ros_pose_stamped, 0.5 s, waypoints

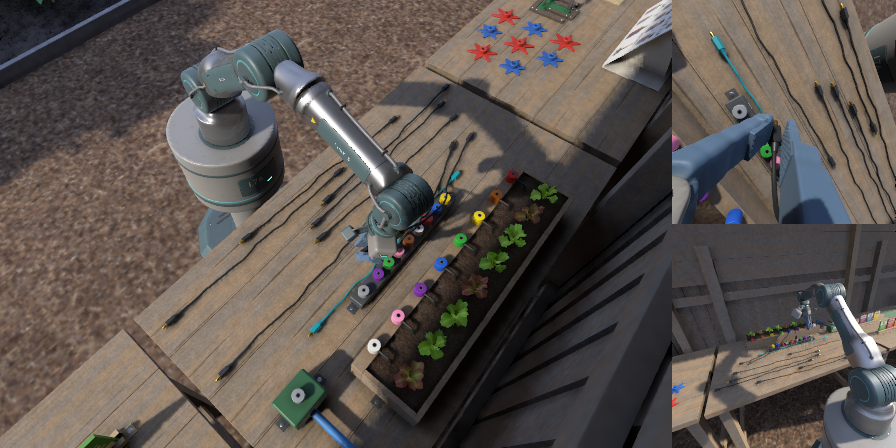R 658 -36 148, -28 -7 -96, -74 65 17, 15. Base. Camera 944 -373 987, -38 34 -86, 68 73 -1
pose: {position: {x: 0.6584, y: -0.0357, z: 0.1481}, orientation: {x: 0.417, y: -0.897, z: -0.029, w: 0.143}}
gripper: {position: 0.0145}
base: {forward: 0.0000, left: 0.0000, turn_left: 0.000}

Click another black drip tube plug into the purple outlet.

pose: {position: {x: 0.6738, y: -0.0257, z: 0.1520}, orientation: {x: 0.297, y: -0.951, z: -0.085, w: 0.010}}
gripper: {position: 0.0089}
